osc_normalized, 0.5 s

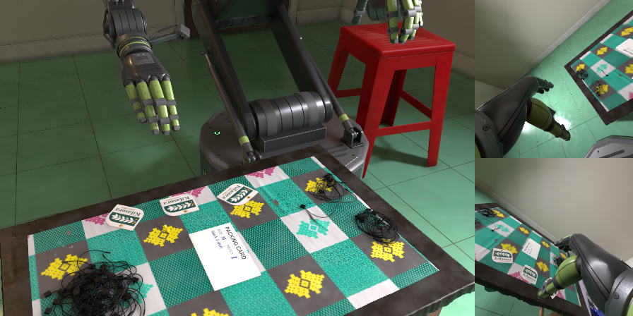R 325 -428 537, 45 0 -89, 89 0 45, 96, tips 15 -12 123, 21 106 124, 4 106 125, -13 107 122, -28 104 102. L 358 -25 673, 0 0 -100, -100 0 0, 96, tips 15 12 123, 21 -106 124, 4 -106 125, -13 -107 122, -28 -104 102. Camera 976 -563 901, -77 32 -55, 39 92 0

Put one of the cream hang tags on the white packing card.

[0.005, 0.003, -0.241, 0.000, 0.000, 0.000, -1.00, 0.000, 0.000, 0.000, 0.000, 0.000, 0.000, 0.000, 0.000, 0.000, 0.000, 0.000, 0.000, 0.000, 0.000, 0.000, 0.003, 0.000, -0.241, 0.000, 0.000, 0.000, -1.00, 0.000, 0.000, 0.000, 0.000, 0.000, 0.000, 0.000, 0.000, 0.000, 0.000, 0.000, 0.000, 0.000, 0.000, 0.000]
